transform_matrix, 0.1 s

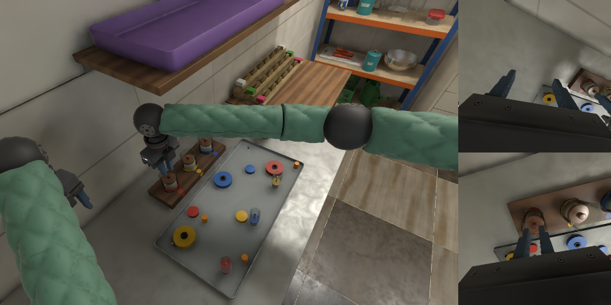R 1043 -76 115, 0 -1 -100, 0 -100 1, 18. L 1060 200 204, 1 0 -100, 18 -98 0, 75. Base. Camera 599 232 725, 37 -57 -73, -84 -54 -1
right matrix: 1.000 0.004 0.000 1.043 0.004 -1.000 -0.007 -0.076 0.000 0.007 -1.000 0.115; gripper: 0.018
left matrix: 0.984 0.180 0.006 1.060 0.180 -0.984 -0.002 0.200 0.006 0.003 -1.000 0.204; gripper: 0.075
base: 0.000 0.000 0.000

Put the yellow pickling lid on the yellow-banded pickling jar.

right matrix: 1.000 0.008 0.001 1.027 0.008 -1.000 -0.005 -0.063 0.001 0.005 -1.000 0.129; gripper: 0.027
left matrix: 0.984 0.180 0.006 1.060 0.180 -0.984 -0.003 0.200 0.006 0.004 -1.000 0.204
